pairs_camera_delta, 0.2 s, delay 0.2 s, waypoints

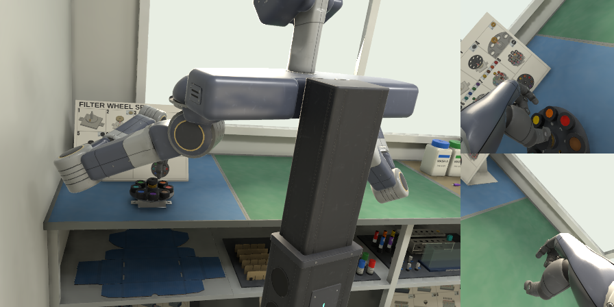R 326 -26 1444, -12 94 32, -47 -33 82, 32, tips 15 15 125, 15 79 126, 6 44 74, -10 40 66, -21 39 59. L -231 59 1340, -12 94 32, -7 31 -95, 32, tips 16 -14 124, 15 -79 125, 6 -43 70, -10 -40 62, -22 -40 55. Base. Camera 613, 11 -94 -32

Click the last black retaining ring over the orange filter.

R: position x=+0 y=+0 z=-1 rotation rx=+0.2 ry=-0.6 rz=-0.4 grip=+1 thumb thumb_x=+0 thumb_y=+0 thumb_z=+0 index index_x=+0 index_y=+1 index_z=+0 middle middle_x=+0 middle_y=+0 middle_z=+0 ring ring_x=+0 ring_y=+0 ring_z=+0 little little_x=+0 little_y=+0 little_z=+0 | L: position x=-16 y=-16 z=-46 rotation rx=-0.3 ry=+0.6 rz=-0.4 thumb thumb_x=-1 thumb_y=+0 thumb_z=+0 index index_x=+0 index_y=+1 index_z=+0 middle middle_x=+0 middle_y=-1 middle_z=+4 ring ring_x=+0 ring_y=+0 ring_z=+2 little little_x=+0 little_y=+0 little_z=+2 | base forward=+0 left=+0 turn_left=+0.0
